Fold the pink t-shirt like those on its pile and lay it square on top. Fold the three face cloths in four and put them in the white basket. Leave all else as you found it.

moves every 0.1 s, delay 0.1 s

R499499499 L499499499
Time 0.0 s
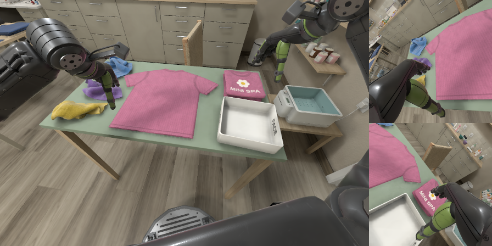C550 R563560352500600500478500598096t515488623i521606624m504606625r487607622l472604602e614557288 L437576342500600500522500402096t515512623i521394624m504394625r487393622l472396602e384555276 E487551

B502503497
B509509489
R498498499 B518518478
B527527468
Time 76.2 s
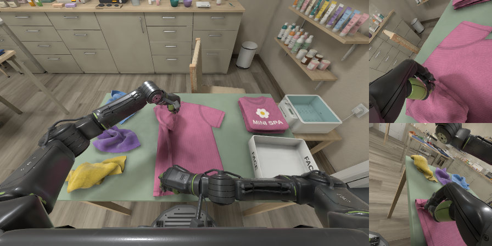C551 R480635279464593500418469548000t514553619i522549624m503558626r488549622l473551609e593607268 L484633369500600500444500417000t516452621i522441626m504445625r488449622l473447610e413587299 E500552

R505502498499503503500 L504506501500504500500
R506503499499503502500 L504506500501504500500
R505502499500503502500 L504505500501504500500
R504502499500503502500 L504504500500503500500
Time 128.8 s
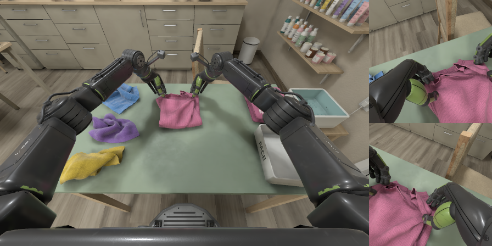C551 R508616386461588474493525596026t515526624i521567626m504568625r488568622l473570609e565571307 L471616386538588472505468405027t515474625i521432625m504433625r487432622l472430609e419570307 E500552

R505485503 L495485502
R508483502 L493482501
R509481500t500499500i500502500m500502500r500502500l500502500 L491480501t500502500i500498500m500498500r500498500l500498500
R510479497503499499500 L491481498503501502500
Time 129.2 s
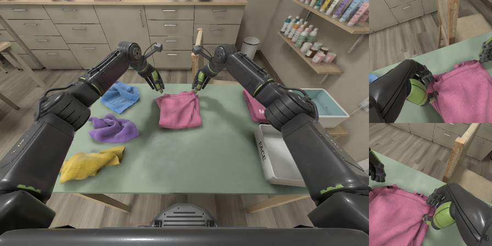C552 R510610388461588474493525596026t515526624i521567626m504568625r487568622l473570609e565568308 L468609388538588472505468405027t515474625i521432625m504433625r487432622l472430609e420567308 E500552

R512480492507499497500t500495500i500505500m500504500r500505500l500505500 L490481494506503503500t500504500i500496500m500495500r500495500l500496500
R515480484510499495500t500496500 L488480487508505505500
R517480475511498494500t500494500i500505500m500505500r500505500l500505500 L487480480510505506500t500505500i500495500m500495500r500495500l500495500e468497487
R518481466511498493500i500504500m500504500r500504500l500504500e543498483 L486482473510506506500t500504500i500496500m500496500l500496500e464496483
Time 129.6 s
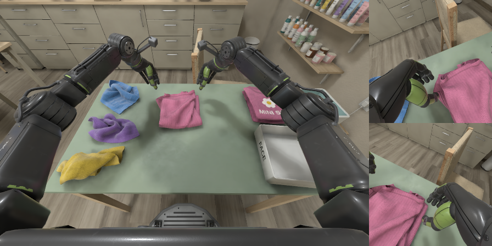C552 R516601383467593484493515599034t515522624i521572626m504571625r487573622l473575609e575567305 L463601385532593479501478403035t515478625i521429625m504428625r487427622l472426609e412565305 E500552

R517483461511498493500t500495500i500505500m500505500r500504500l500505500e542497480 L485484469510506506500t500505500i500495500m500496500r500496500l500495500
R515484458512498493500t500495500i500505500m500505500r500504500l500504500 L486485467510506506500t500505500i500495500m500495500r500496500l500495500
R512487458511497493500t500495500i500505500m500505500r500504500l500504500 L487487467510506505500t500505500i500496500m500496500r501495500
R507491461510497494500r500504500l500503500 L488489469509507505500t500504500i500496500m500496500l500497500
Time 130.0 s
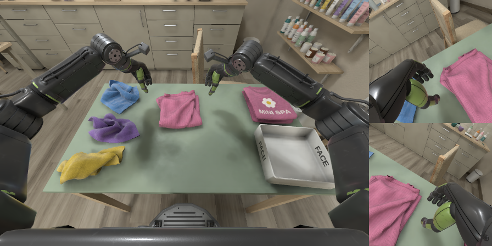C551 R524594368477597501492497600046t515516624i521578626m504578625r487578622l473580609e594567296 L456595373521597493494494400046t515483625i521423625m504423625r487422622l472420609e395564297 E500552

R502494464508497495500 L488492471506508505500i500498500l500498500
R500496466505497496500 L489494473503508505500
R499497467503497497500 L490494475501508504500
R499498468502497498500 L492494475501509504500
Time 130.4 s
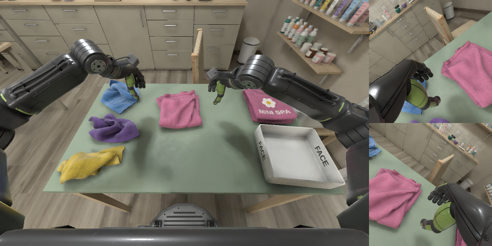C551 R525592355484598511488487598051t515514624i521580626m504580625r487581622l473582609e603567290 L451592363515599500485502401051t514486625i521420625m504420625r488420622l472418609e385563288 E500552

R498498468502497498500e507497493 L492495475501509504500
R498497468502498497500e506496495 L492496474500508504500
R497497467502497497500e506497495 L492496474500508504500
R497499467502497498500 L492496474500509504500
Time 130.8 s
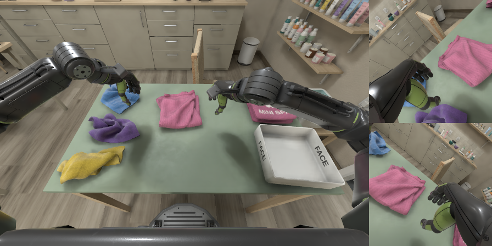C551 R524592339488598514483484597051t515514624i521580626m504580625r487581622l473582609e607566286 L446590350508600499471502404052t515486625i521420625m504420625r488420622l472417609e378561281 E500552

R497499468502497498500 L493496474500509504500
R496499472501498498500 L495497477500507504500
R497499476501498498500 L496498481500506503500
R497499482501498498500 L497499486500505502500
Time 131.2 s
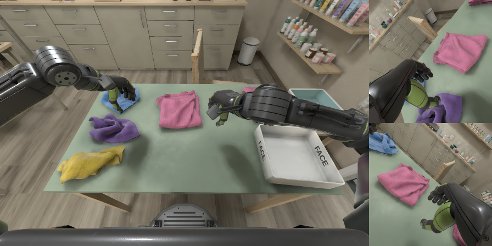C551 R523592327490598517479481596051t515514624i521580626m504580625r487581622l473582609e608567285 L443589341502600500459500409052t515486625i521420625m504420625r488420622l472417609e373560275 E500552

R498499487 L499499490500503501500
L500499494
hold
R500499499
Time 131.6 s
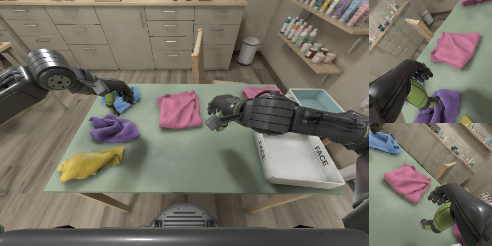C551 R522592323491598518477481595051t515514624i521580626m504580625r487581622l473582609e608567285 L442589337500600500456500410052t515486625i521420625m504420625r488420622l472417609e372559272 E500552

hold
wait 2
R500499499501498499500
R499499499501496499500
R498499499500494499500
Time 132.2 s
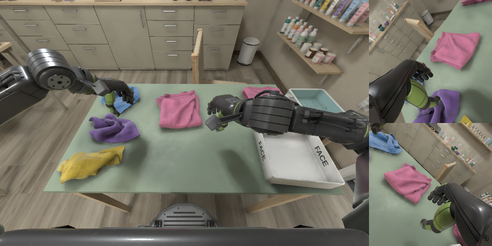C551 R522592323492598518476481595051t515514624i521580626m504580625r487581622l473582609e608567285 L442589337500600500456500410052t515486625i521420625m504420625r488420622l472417609e371559271 E500552

R498499499500493498500t500499500m500501500l500501500
R498499499501491497500
R497500500501489497500
R496500500501487497500
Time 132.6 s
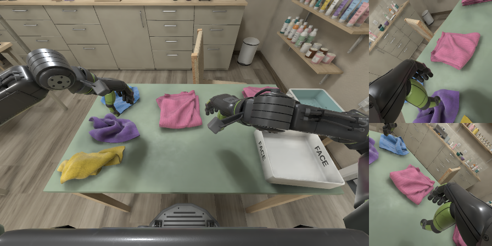C551 R521592322493598517465481592051t515513624i521580626m504581625r487581622l472583609e608566284 L442589337500600500456500410052t515486625i521420625m504420625r488420622l472417609e371559271 E500552

R495499499502486497500i500501500r500501500
R495499500502484496500
R495500500502483495500e504494498
R494500500502483496500e502493499
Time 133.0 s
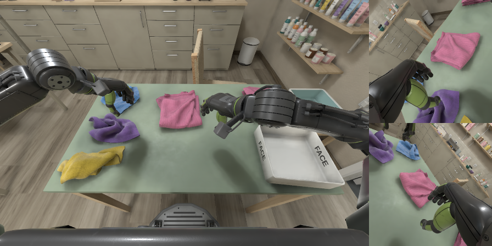C551 R519592323495598518445482582052t515513624i521581626m504581625r487581622l472583609e610565283 L442589337500600500456500410052t515486625i521420625m504420625r488420622l472417609e371559272 E500552

R494500501501483496500t500499500m500501500l500501500
R494500500501483495500
R494500500502483495500i500501500r500501500
R494500501502482496500
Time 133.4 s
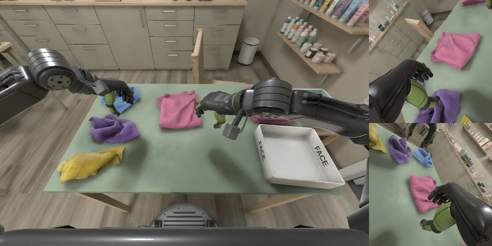C551 R516592323497598519425485564053t515513624i521581626m504581625r487582622l472584609e610563284 L442589337500600500456500410052t515486625i521420625m504420625r488420622l472417609e371559271 E500552

R494500501502482496500
R494500501502483496500
R494500501502483495500t500499500m500501500
R494501501501482495500
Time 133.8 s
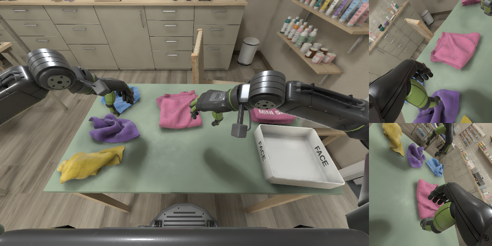C551 R514593324498598521411489544054t515512624i521582626m504582625r487582622l472584609e609562285 L442589337500600500456500410052t515486625i521420625m504420625r488420622l472417609e371559271 E500552

R494501501501482495500
R493501501502483495500
R494501501502483495500i500501500r500501500l500501500
R494501501502482496500
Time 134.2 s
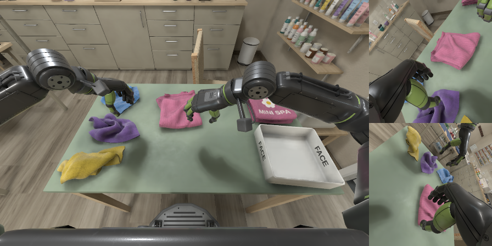C551 R510594325500597523401496516055t515512624i521582626m504582625r487582622l472584609e605561289 L442589337500600500456500410052t515486625i521420625m504420625r488420622l472417609e371559271 E500552

R494500501502484496500
R497500501501490497500
R499499500
hold
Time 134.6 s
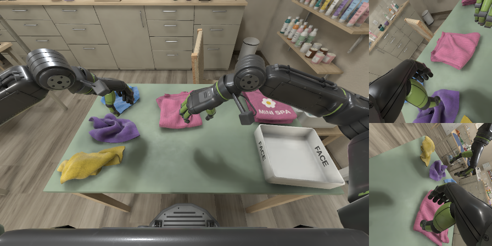C551 R508594326501597525400502495055t515512624i522582626m504582625r487583622l472585609e601561293 L442589337500600500456500410052t515486625i521420625m504420625r488420622l472417609e371559271 E500552

hold
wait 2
R501500499
R502500500
hold
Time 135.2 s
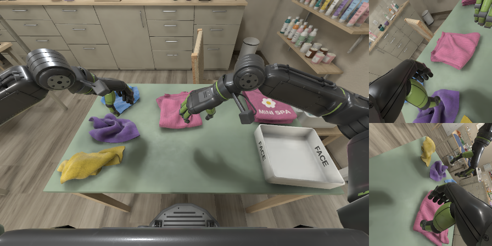C551 R508594326501597525400502493055t515512624i522582626m504582625r487583622l472585609e601561293 L442589337500600500456500410052t515486625i521420625m504420625r488420622l472417609e372559271 E500552

R501499499
hold
hold
R497500500501493498500
R494501501501485496500
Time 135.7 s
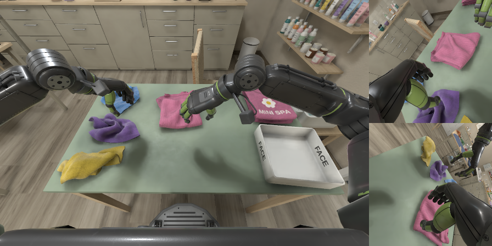C551 R508594326501597525400503492055t515512624i522582626m504582625r487583622l472585609e601561293 L442589337500600500456500410052t515486625i521420625m504420625r488420622l472417609e371559271 E500552

R493502502501482495500e485495512
R493502503501483495500
R492502503501483495500
R492503503500482495500
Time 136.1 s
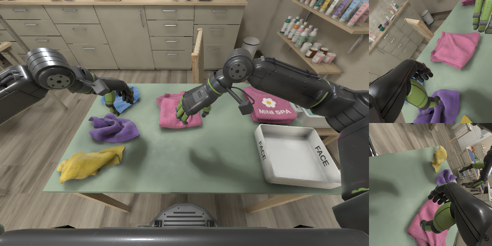C551 R505595328501596527406510467055t515512624i522582626m504582625r487583622l472585609e595559297 L442589337500600500456500410052t515486625i521420625m504420625r488420622l472417609e372559271 E500552

R492505503500482495500
R491505504501483495500
R491505505501483495500
R492506504501483495500
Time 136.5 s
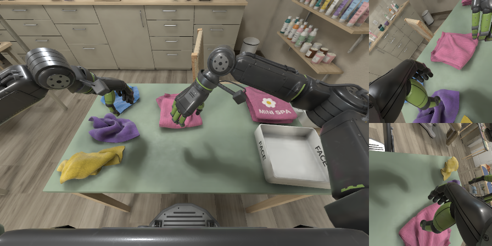C551 R501597330501596528419517443055t515512624i522582626m504582625r487583622l472585609e586559303 L442589337500600500456500410052t515486625i521420625m504420625r488420622l472417609e372559271 E500552

R492507505501483495500
R492507505501483495500
R493507505501483495500
R494507505501483495500
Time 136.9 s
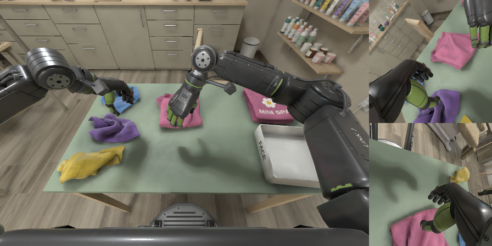C551 R497601333501596529439524425055t515512624i522582626m504582625r487583622l472585609e576559307 L442589337500600500456500410052t515486625i521420625m504420625r488420622l472417609e372559271 E500552

R494508506501483495500
R495508506501483495500e476494506
R496509506501482494500e477496504
R497508506501483495500e477497504
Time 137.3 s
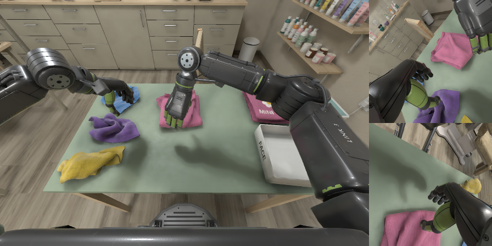C551 R494605336501595530463528412055t515512624i522582626m504582625r487583622l472585609e566558310 L442589337500600500456500410052t515486625i521420625m504420625r488420622l472417609e372559271 E500552

R498509505500484495500e480500502
R499508505500485495500
R500509504501487496500
R500508504501489497500
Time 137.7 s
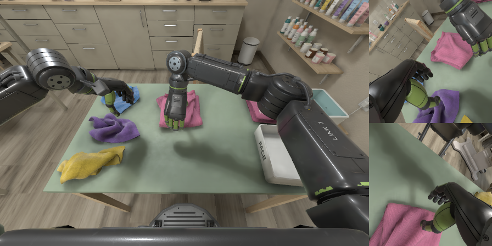C551 R493609338501595531487530406055t515512624i522582626m504582625r487583622l472585609e557558311 L442589337500600500456500410052t515486625i521420625m504420625r488420622l472417609e372559271 E500552

R500507504500491497500
R501506503500492497500
R501505502500493498500
R501504501500495499500
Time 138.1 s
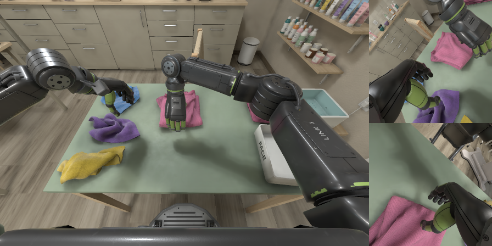C551 R493613340501595531502531405055t515512624i522582626m504582625r487583622l472585609e552559311 L443589337500600500456500410052t515486625i521420625m504420625r488420622l472417609e372559271 E500552

hold
hold
hold
R501502501
R501506502
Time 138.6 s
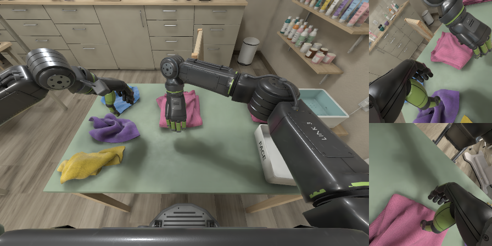C551 R493614341500595531505531405055t515512624i522582626m504582625r487583622l472585609e551559311 L443589337500600500456500410052t515486625i521420625m504420625r488420622l472417609e372559271 E500552

R500509503
R500510503501500499500
R501510502
R501510502
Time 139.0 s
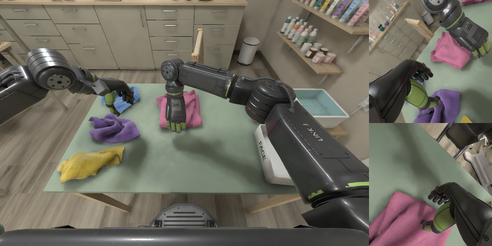C551 R493618342501595531505531405055t515512624i522582626m504582625r487583622l472585609e549561311 L443589337500600500456500410052t515486625i521420625m504420625r488420622l472417609e372559271 E500552

R501509502
R501508501
hold
hold
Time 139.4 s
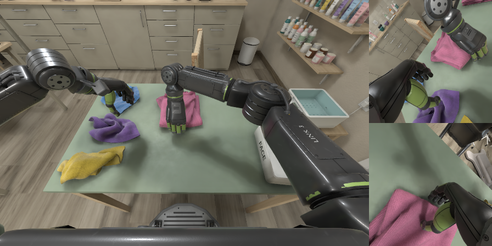C551 R493622343501595531505531405055t515512624i522582626m504582625r487583622l472585609e548563311 L443589337500600500456500410052t515486625i521420625m504420625r488420622l472417609e372559271 E500552

R501499499
hold
Rt501501500r500496500l500495500
R501499500t501506500i499497500m500499500r500494500l500494500
R501499501501500501500t500503500i499496500m500496500r500496500l500497500
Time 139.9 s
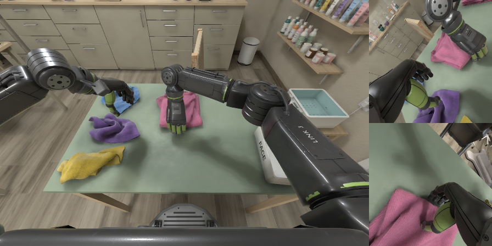C551 R493623343501595531505531405055t515512624i521582626m504582625r487582622l472583609e548563311 L443589337500600500456500410052t515486625i521420625m504420625r488420622l472417609e372559271 E500552

R501499501503500501500t500509499i500495499m500497500r500497500l500498500
R501499501503500501500t500502500i500496500m500496500r500498500
R500499501503500500500t500505500i500497500m500499500r500496500l500496500
R500499501504500500500t501515497i500491499m500495499r500495500l500495500
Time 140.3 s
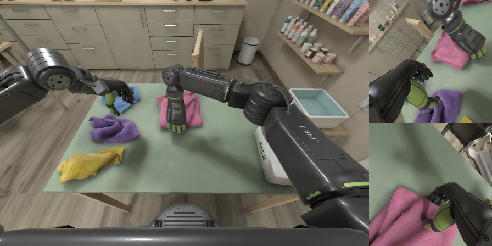C551 R493623344500594534505534406044t515519624i521577625m504579625r487578622l472580609e549563311 L443589337500600500456500410052t515486625i521420625m504420625r488420622l472417609e372559271 E500552

R500499501505500500500t502528493i500485497m500492499l500495500
R501499501505500500500t503530490i500483496m500490498r500496500l500496500
R501499501505500500500t502520493i500487497m500491499r500495500l500495500e502496501
R501500501505500500500t500506499i500493499m500493499r500493500l500493500e502495501
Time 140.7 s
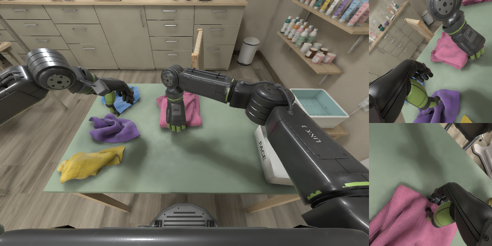C551 R492623346501591541505541409005t517545617i521562622m504570623r487572622l472574609e550563311 L443589337500600500456500410052t515486625i521420625m504420625r488420622l472417609e372559271 E500552

R501500500506500500500t499498502i500497500m500496500r500493500l500493500
R501499501507500500500t499496503i500498501m500498501r500494500l500494500
R501499501507500500500t499495503r500495500l500496500
R501500501508500500500r500496500l500497500
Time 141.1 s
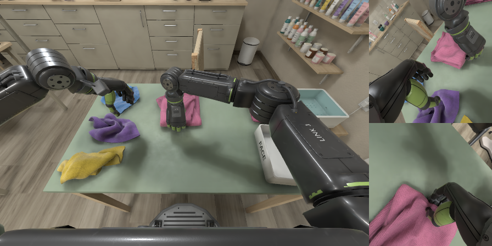C551 R492623347501587550505549413005t517543620i521561624m504565624r487564622l472566609e552561311 L442589337500600500456500410052t515486625i521420625m504420625r488420622l472417609e372559271 E500552

R501500501510500500500m500498500r500497500l501497500
R501500500510500500500t500497501r500497500
R500499499506500500500t499496502i500501501l500498500
Rt499495502m500500501
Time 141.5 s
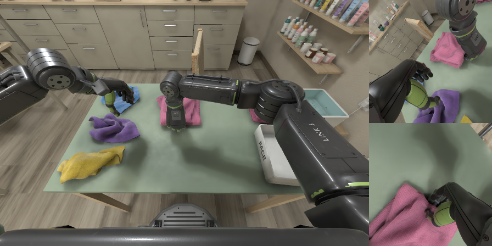C551 R492623348501580560505560420006t516540621i521560624m504564624r487561622l473563609e555561311 L442589337500600500456500410052t515486625i521420625m504420625r488420622l472417609e372559271 E500552

Rt499495502r500499500l500499500
Rt500499500i500499500r500498500l500498500
Rt501505498i500497499m500498499
Rt501510497i500495499m500496499
Rt502518493i499491497m500494498
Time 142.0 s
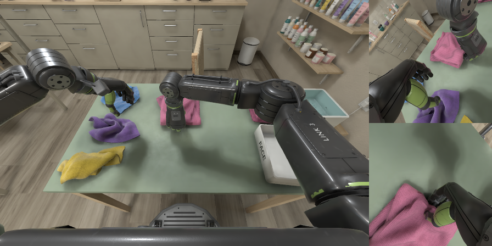C551 R492623348501579561505561421010t515536623i521560625m504563625r487558622l472560609e555561311 L442589337500600500456500410052t515486625i521420625m504420625r488420622l472417609e372559271 E500552

Rt503525489i499487495m500493498
Rt503523489i499486495m500493498r500499500l500499500
Rr500498500l500498500
Rt503523488i499484494m501493498
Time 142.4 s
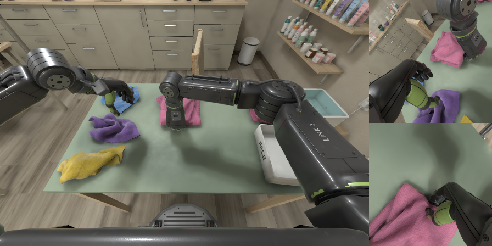C551 R492623348501579561505561421000t516543621i521558625m504559624r487557622l472559609e555561311 L442589337500600500456500410052t515486625i521420625m504420625r488420622l472417609e372559271 E500552

Rt503524488r500497500l500497500
Ri499483493m501493497
Rm500493497
Rt503525487i499482493m500492497r500499500
Rr500499500l500499500
hold
Rr500499500
Rt504526487
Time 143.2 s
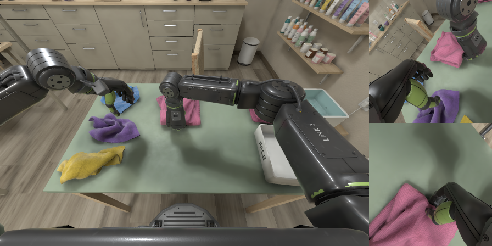C551 R492623348501579561505561421000t515543622i519558625m504557624r487553622l472555609e555561311 L442589337500600500456500410052t515486625i521420625m504420625r488420622l472417609e372559271 E500552

hold
Ri501481493
Rm500492497r500499500l501499500
hold
R501498500t502527486m501491496
R501493501499500501500i495482492m501491496r500499500l500499500
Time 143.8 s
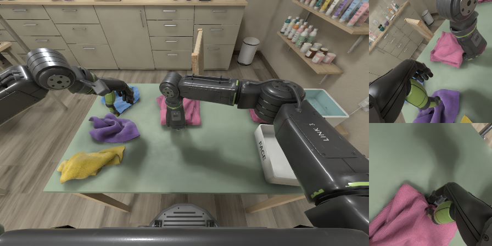C551 R492623348501579561505561421000t517543622i525557626m503557625r487553622l473554609e555561311 L442589337500600500456500410052t515486625i521420625m504420625r488420622l472417609e372559271 E500552

R501486502497500501500
R501481503495500500500
R501477505494500500500
R500477506494500500500
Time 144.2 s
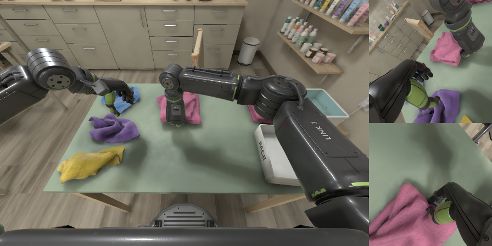C551 R492617349501583556505556418000t514544622i521557626m504557625r487552622l473554609e554559311 L442589337500600500456500410052t515486625i521420625m504420625r488420622l472417609e372559271 E500552

R500477506494500500500i499480492
R500477508494501500500
R500477509493501500500
R501478510493500500500r500499500l500499500
